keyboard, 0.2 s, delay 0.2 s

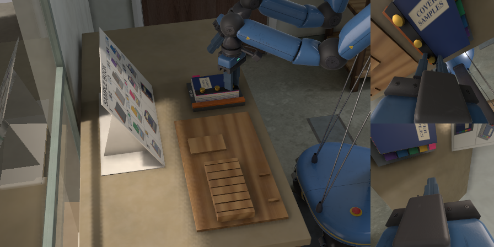R 46 1000 1604, -63 76 -15, -76 -64 -11, 0. L 108 1034 1434, 0 100 0, 62 0 79, 25. Base. Camera 1109, -3 64 77, 100 5 0

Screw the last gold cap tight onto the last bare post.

L> q25
